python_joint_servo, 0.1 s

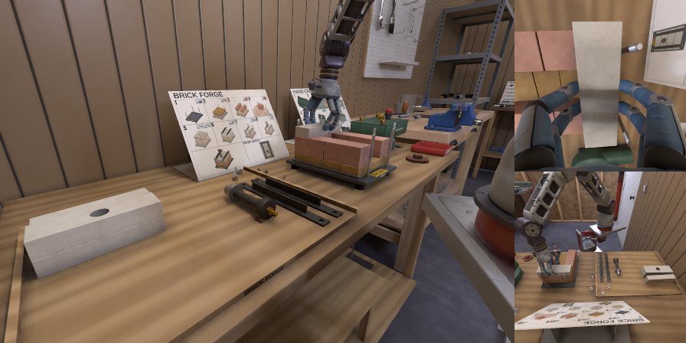R joints 65 44 83 8 54 -39, 559 -575 969, 10 5 -99, 86 -51 6, 51, tips 18 -34 146, 18 33 146, -18 33 146, -18 -35 147. Torso joints 457. Base. Camera 501 288 1096, 30 -89 -34, -95 -32 -1
arm.servo_j([1.134, 0.772, 1.445, 0.143, 0.935, -0.688])
arm.gripper.move(0.051)
arm.move_thumb(0.018, -0.034, 0.146)
arm.move_index(0.018, 0.033, 0.146)
arm.move_middle(-0.018, 0.033, 0.146)
arm.move_ring(-0.018, -0.035, 0.147)
torso.move(0.457)
base.move(0.000, 0.000, 0.000)

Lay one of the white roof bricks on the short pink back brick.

arm.servo_j([1.134, 0.770, 1.442, 0.141, 0.941, -0.686])
arm.gripper.move(0.052)
arm.move_thumb(0.018, -0.035, 0.146)
arm.move_index(0.018, 0.034, 0.146)
arm.move_ring(-0.018, -0.035, 0.146)
